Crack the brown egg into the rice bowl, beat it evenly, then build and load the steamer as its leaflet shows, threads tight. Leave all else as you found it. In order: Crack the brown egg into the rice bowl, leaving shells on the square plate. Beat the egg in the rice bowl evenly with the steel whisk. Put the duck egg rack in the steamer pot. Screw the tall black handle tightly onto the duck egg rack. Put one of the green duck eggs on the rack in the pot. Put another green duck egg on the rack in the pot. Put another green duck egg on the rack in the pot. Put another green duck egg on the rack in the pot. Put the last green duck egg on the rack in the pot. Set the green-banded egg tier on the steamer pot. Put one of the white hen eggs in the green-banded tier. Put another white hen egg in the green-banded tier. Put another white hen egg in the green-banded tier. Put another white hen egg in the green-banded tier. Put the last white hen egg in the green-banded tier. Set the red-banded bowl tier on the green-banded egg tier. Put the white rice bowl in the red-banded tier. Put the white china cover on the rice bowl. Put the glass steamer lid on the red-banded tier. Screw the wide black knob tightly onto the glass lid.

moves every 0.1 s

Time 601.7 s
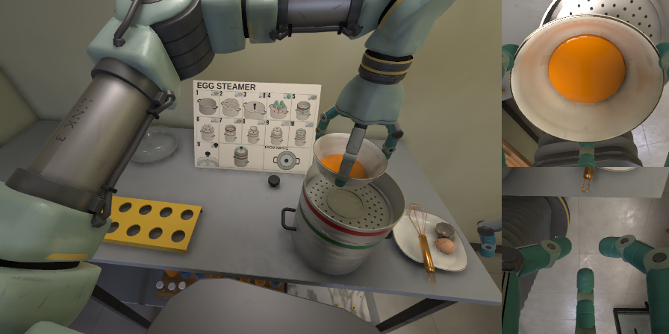C544 R604584287500600500582500442030t500477646i520512646m480512646e643530229 L549565328500600500600500504123t500573647i559467647m440468647e478512325 E514544

L521498488
L509498493t499485502i486511502
hold
hold
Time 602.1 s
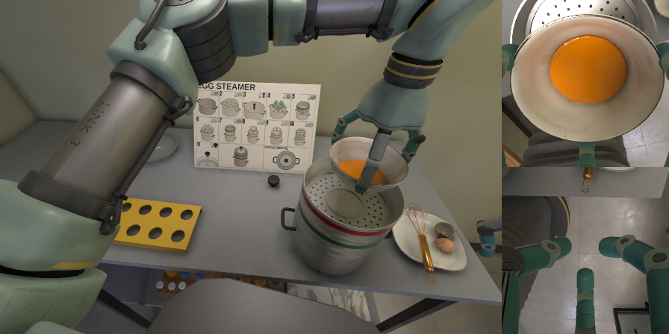C544 R604584287500600500582500442030t500477646i520512646m480512646e643530230 L555565325500600500600500504123t500573647i559467647m440468647e484512323 E514544

hold
hold
hold
L498507499
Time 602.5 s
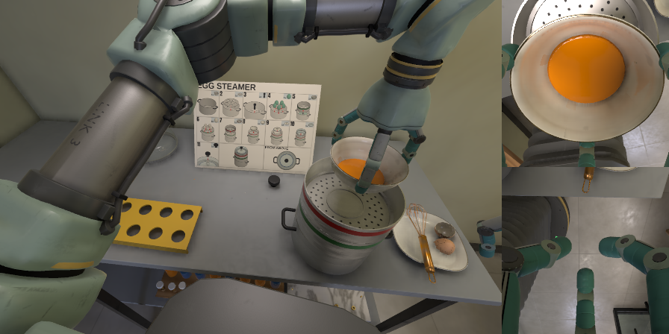C544 R604584287500600500582500442030t500477646i520512646m480512646e643530229 L555565325500600500600500504123t500573647i559467647m440468647e484512323 E514544

L497516499500500501500
L496524499500500502500
L496524499
L497522499
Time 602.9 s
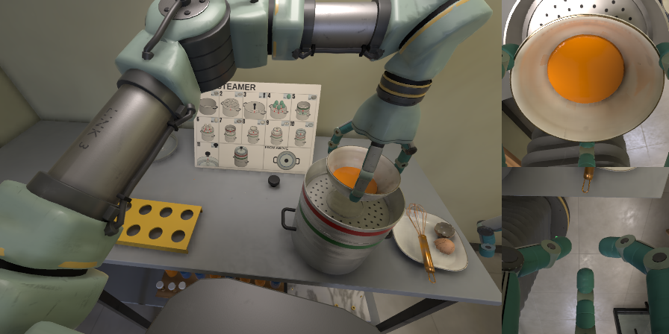C544 R604584287500600500582500442030t500477646i520512646m480512646e643530229 L554572325498600500600502504123t500573647i559467647m440468647e484516324 E514544

L498521498
L498518498
L498516499
L498513499
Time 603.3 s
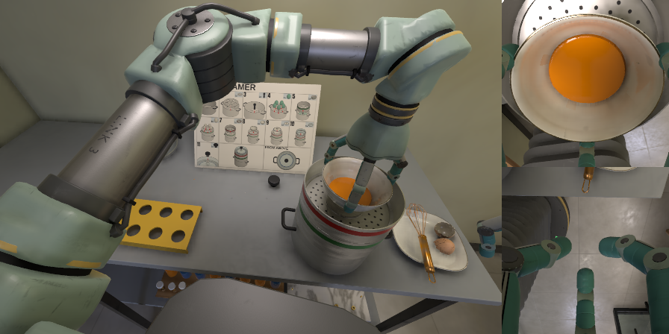C544 R604584287500600500582500442030t500477646i520512646m480512646e643530229 L554580325498600500600502504123t500573647i559467647m440468647e484521326 E514544

L498511499t499485503i487511502m516513502
L499506499t499485503
Lt499485503
Lt499484503i487510502
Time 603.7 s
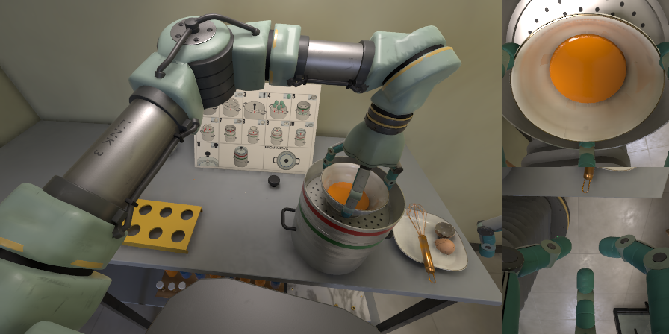C544 R604584287500600500582500442030t500477646i520512646m480512646e643530229 L554583325498600500600502504123t500573647i560468647m441468647e484523327 E514544

Lt499484502
Lt499484502
Lt499484502
Lt499484503
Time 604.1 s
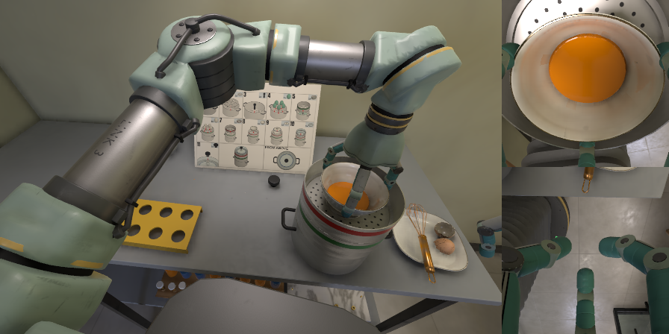C544 R604584287500600500582500442030t500477646i520512646m480512646e643530229 L554583325498600500600502504123t500573647i560468647m441468647e484523327 E514544

L498498499t499484503
L497498499t499484503
Lt499484502
Lt499484502
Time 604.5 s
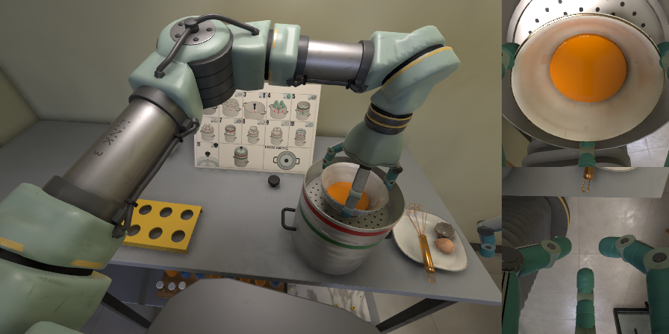C544 R604584287500600500582500442030t500477646i520512646m480512646e643530229 L554583325498600500600502504123t500574647i560468647m441469647e484523327 E514544

Lt499484502
Lt499484503i487509502
Lt499484503
L499499499t499492501i494505501m508507501
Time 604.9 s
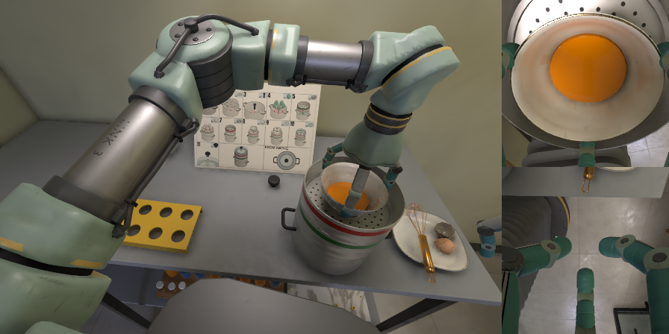C544 R604584287500600500582500442030t500477646i520512646m480512646e643530229 L554583325498600500600502504123t500573647i560468647m441469647e484523327 E514544

Lt500500499i500500501m500500501
Lt500501500i501499500m499499500
L498499499t500502500i502499500m498499500
Lt500503500i503499500m498499500
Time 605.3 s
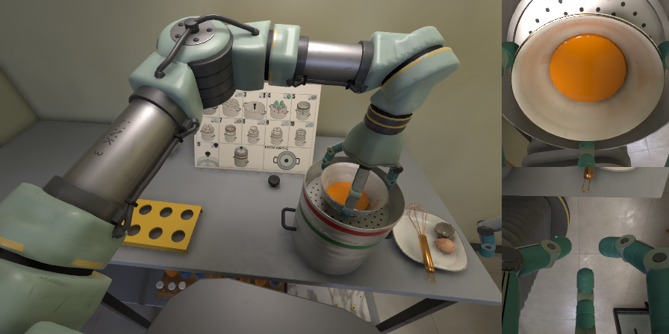C544 R604584287500600500582500442030t500477646i520512646m480512646e643530229 L554583325498600500600502504128t500576646i562466647m439467647e484523327 E514544

Lt500507500i507496500m493495500
Lt500505501i509494500m490493500
Li505495500m494495500
Lt500499501
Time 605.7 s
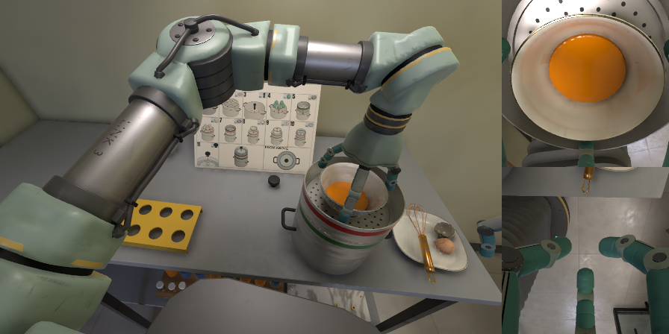C544 R604584287500600500582500442030t500477646i520512646m480512646e643530229 L554583325498600500600502504142t500582647i571461647m429460647e484523327 E514544

Lt500499500
L499495498
L499488498
L499479499
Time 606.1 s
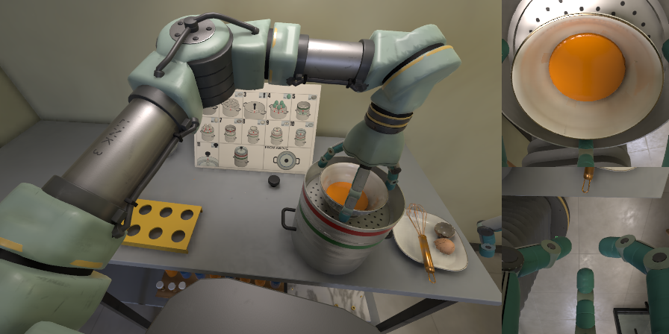C544 R604584287500600500582500442030t500477646i520512646m480512646e643530229 L554582325498600500600502504142t500581647i570460647m430460647e484522327 E514544

L498469499
L498465499
L498465499e504483492
L499473499
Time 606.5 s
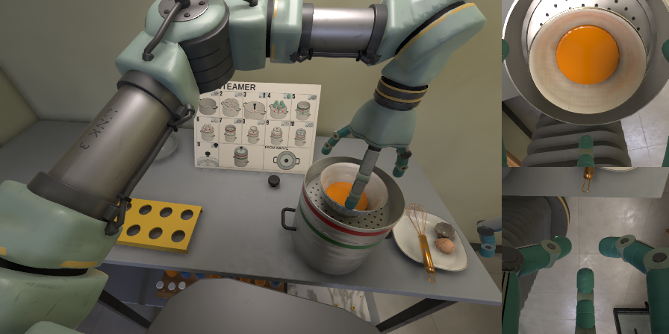C544 R604584287500600500582500442030t500477646i520512646m480512646e643530229 L554571325498600500600502504142t500581647i570460647m430460647e484515324 E514544

L499484499
hold
hold
hold
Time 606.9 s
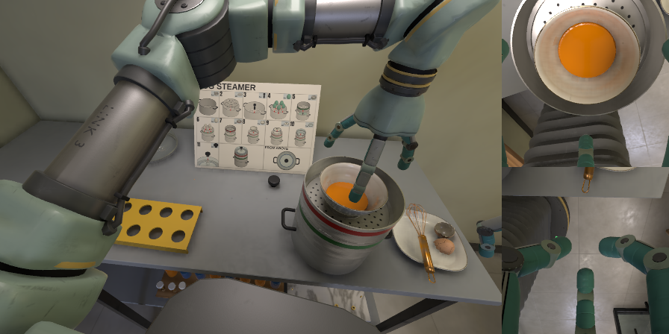C544 R604584287500600500582500442030t500477646i520512646m480512646e643530229 L554568325498600500600502504142t500581647i570460647m430460647e484514324 E514544

L480502500t500492500i493503500m507503500
L462505501t500488500i490505500m510505500
L443508503500500500500t500489499i491505499
L435508504t500492500i492505499m508504499
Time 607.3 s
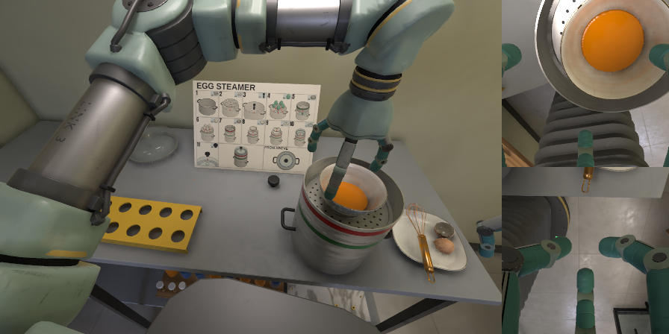C544 R604584287500600500582500442030t500477646i520512646m480512646e643530230 L541570326498600501600502504122t500569646i560465647m440465647e474515328 E514544

L432509504t500494500i491505499m508505499
L432509504t500495500i490506500m509505499
L434510503t500495500i489506500m510506500
L433510503t500494500i489506500m511506500
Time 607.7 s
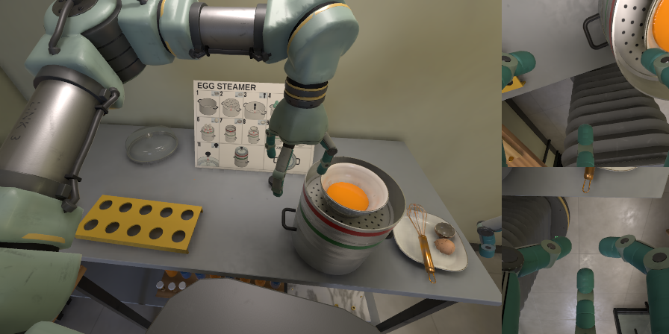C544 R605584287500600500582500442030t500477646i520512646m480512646e643530229 L518573327499600501600501504101t500562647i549472646m451472647e451517332 E514544

L433511503t500493500i489506500m511506500
L433513504t500492500i489506500m510506500
L433514504t500491500i490506500m510506500
L434515504t500491500i490506500m510506500
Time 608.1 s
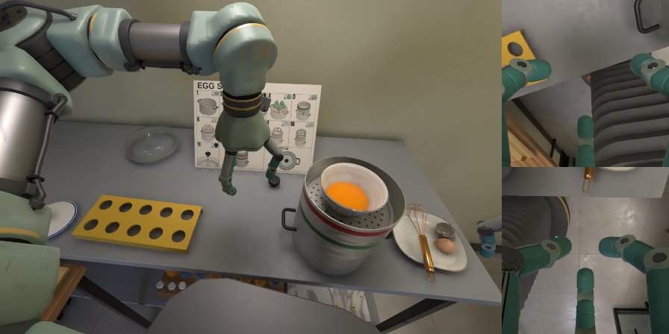C544 R605584287500600500582500442030t500477646i520512646m480512646e644530229 L495578329499600500600501504076t500552647i536479646m463479647e428520331 E514544

L434515503t500491500i490506500m510506500
L435515503500500500500t500489500i491505500m510506500
L434515504t500488500i496503500m504502500
L434515504t500488500i497502500m504502500
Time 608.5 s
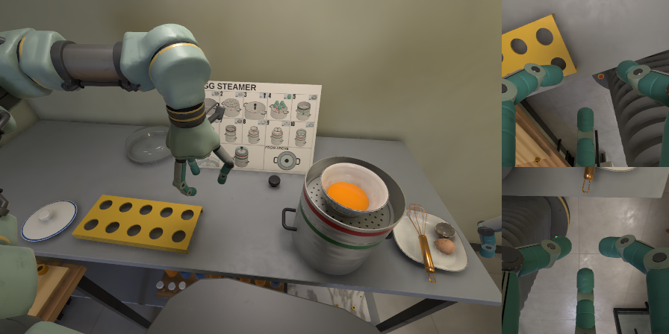C544 R605584287500600500582500442030t500477646i520512646m480512646e644530229 L476583331499600500600501504054t500541647i528484647m472484647e406525324 E514544

L434516504t500495500m501501500
L434516503500500500500t500497499i493504498m508504498
L435516503t500496500i499500500m501501500
L435515503t500496499i497502499m504502499
